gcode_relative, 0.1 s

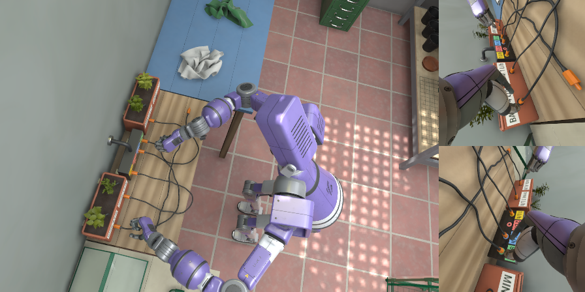R 621 -77 102, 73 -22 -65, 29 96 0, 15, tips 15 26 124, 15 68 125, 7 44 74, -10 40 66. L 621 324 99, 73 22 -64, -28 96 1, 15, tips 15 -25 125, 15 -68 125, 6 -43 74, -10 -40 66. Base. Camera 417 487 1541, -4 -39 -92, -97 -21 13

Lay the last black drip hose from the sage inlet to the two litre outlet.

T1 G91 G1 X-4.8 Y-7.6 Z1.1 A-0.3 B-0.4 C-2.0 S15.0
T2 G91 G1 X-5.2 Y-0.6 Z0.0 A-0.1 B0.0 C2.2 S15.1
M100 (base) -0.4 0.0 0.0
